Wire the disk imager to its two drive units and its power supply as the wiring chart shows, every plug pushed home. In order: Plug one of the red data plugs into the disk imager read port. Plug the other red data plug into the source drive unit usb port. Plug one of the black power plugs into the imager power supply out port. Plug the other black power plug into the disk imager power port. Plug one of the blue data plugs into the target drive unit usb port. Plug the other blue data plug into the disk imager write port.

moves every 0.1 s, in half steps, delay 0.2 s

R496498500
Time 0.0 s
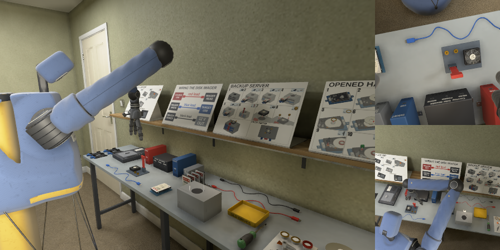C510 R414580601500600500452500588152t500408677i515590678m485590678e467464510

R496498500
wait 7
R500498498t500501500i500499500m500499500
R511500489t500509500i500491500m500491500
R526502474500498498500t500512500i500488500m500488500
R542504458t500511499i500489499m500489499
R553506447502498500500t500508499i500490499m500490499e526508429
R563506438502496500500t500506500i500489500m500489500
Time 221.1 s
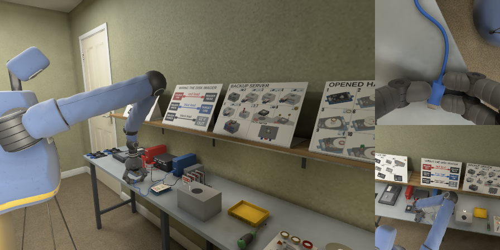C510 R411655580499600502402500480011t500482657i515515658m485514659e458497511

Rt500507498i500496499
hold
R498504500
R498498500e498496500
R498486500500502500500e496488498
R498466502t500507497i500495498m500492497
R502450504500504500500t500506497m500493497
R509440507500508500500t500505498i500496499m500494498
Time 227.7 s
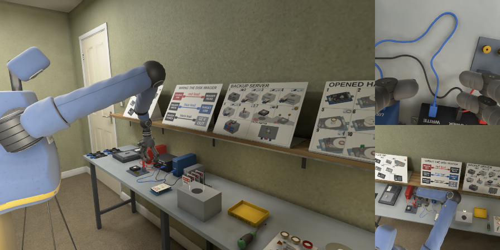C510 R433624597505600505426501567057t500462665i515541671m485541671e458487503

R438458441498508502500i500513501m500514501
R443462447498508502500
R454468456498506502500t500497499
R465476467498504502500
R476484478t500497500i500502499m500502499
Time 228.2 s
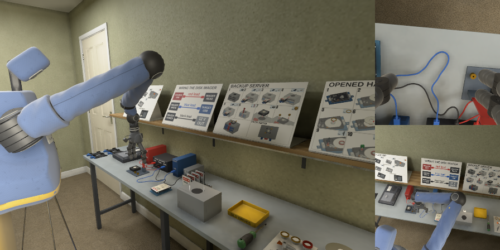C510 R417613581505600505431500572110t500433677i515566679m485566679e458478492

R487490491498502500500
R494496499
Ri500501500m500501500
hold
hold
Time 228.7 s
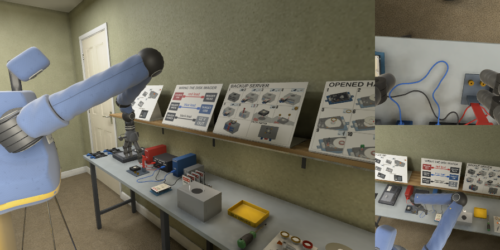C510 R413610576504600504432500574115t500430676i515567678m485568678e458475489

hold
hold
hold
hold
hold
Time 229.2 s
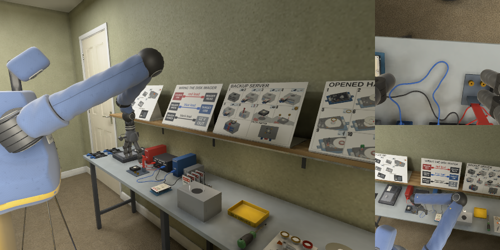C510 R413610576504600504432500574116t500430676i515568678m485569678e458475489

hold
hold
hold
hold
hold
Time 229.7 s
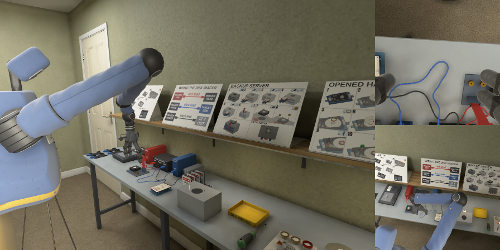C510 R413610576504600504432500574116t500430676i515568678m485569678e458475489

done
